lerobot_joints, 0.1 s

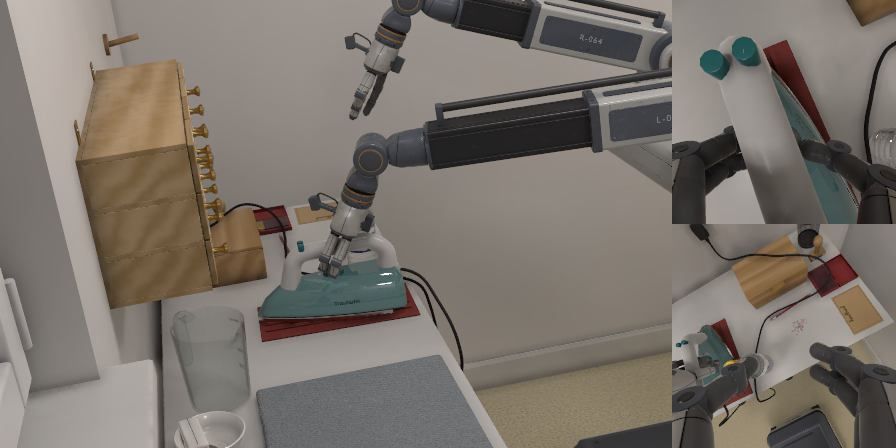R joints 11 108 115 0 -80 106, 665 -288 318, 47 -9 -88, -42 -90 -13, 49, tips 0 -34 145, 12 33 146, -12 33 146. L joints -16 85 256 1 -62 78, 790 -46 89, 38 -12 -92, -45 -89 -7, 27, tips 0 23 129, 12 -17 129, -12 -26 131. Torso joints 659. Camera 988 1544 867, -12 -91 -39, -98 18 -11
{"right_j1.pos": 10.7, "right_j2.pos": 108.0, "right_j3.pos": 115.5, "right_j4.pos": -0.4, "right_j5.pos": -79.6, "right_j6.pos": 106.1, "right_grip.pos": 39, "right_thumb_x.pos": 0.0, "right_thumb_y.pos": -33.8, "right_thumb_z.pos": 145.3, "right_index_x.pos": 11.5, "right_index_y.pos": 32.7, "right_index_z.pos": 146.4, "right_middle_x.pos": -11.5, "right_middle_y.pos": 32.6, "right_middle_z.pos": 146.0, "left_j1.pos": -16.0, "left_j2.pos": 85.4, "left_j3.pos": 256.4, "left_j4.pos": 0.8, "left_j5.pos": -62.1, "left_j6.pos": 78.0, "left_grip.pos": 22, "left_thumb_x.pos": 0.0, "left_thumb_y.pos": 22.9, "left_thumb_z.pos": 129.4, "left_index_x.pos": 11.5, "left_index_y.pos": -16.5, "left_index_z.pos": 128.6, "left_middle_x.pos": -11.5, "left_middle_y.pos": -26.4, "left_middle_z.pos": 131.1, "t1.pos": 658.7}

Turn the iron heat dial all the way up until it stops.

{"right_j1.pos": 10.7, "right_j2.pos": 108.0, "right_j3.pos": 115.8, "right_j4.pos": -0.4, "right_j5.pos": -79.6, "right_j6.pos": 106.1, "right_grip.pos": 40, "right_thumb_x.pos": 0.0, "right_thumb_y.pos": -34.4, "right_thumb_z.pos": 145.2, "right_index_x.pos": 11.5, "right_index_y.pos": 33.3, "right_index_z.pos": 146.3, "right_middle_x.pos": -11.5, "right_middle_y.pos": 32.7, "right_middle_z.pos": 145.9, "left_j1.pos": -14.7, "left_j2.pos": 85.3, "left_j3.pos": 258.3, "left_j4.pos": 5.6, "left_j5.pos": -62.2, "left_j6.pos": 65.8, "left_grip.pos": 10, "left_thumb_x.pos": 0.0, "left_thumb_y.pos": 16.3, "left_thumb_z.pos": 126.1, "left_index_x.pos": 11.5, "left_index_y.pos": -16.3, "left_index_z.pos": 128.7, "left_middle_x.pos": -11.5, "left_middle_y.pos": -15.6, "left_middle_z.pos": 127.8, "t1.pos": 658.6}
